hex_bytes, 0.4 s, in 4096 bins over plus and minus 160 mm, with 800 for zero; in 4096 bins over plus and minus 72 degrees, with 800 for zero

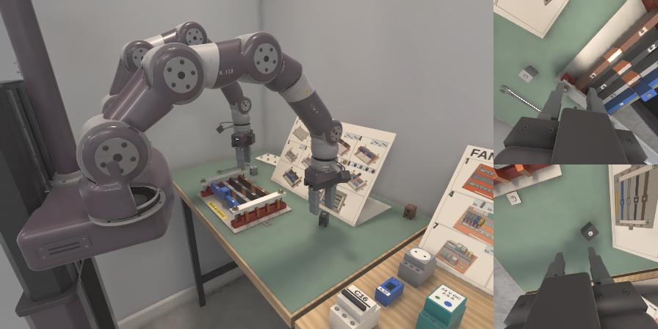R 191 413 659, 0 100 0, 88 0 47, 46. L -32 388 976, 0 100 -1, -43 -1 -90, 45. Base. Camera 1361, -2 38 92, 100 6 0

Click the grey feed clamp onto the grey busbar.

9DA94A8EB7FF8054DC83279F3759418007FFB57841800800800
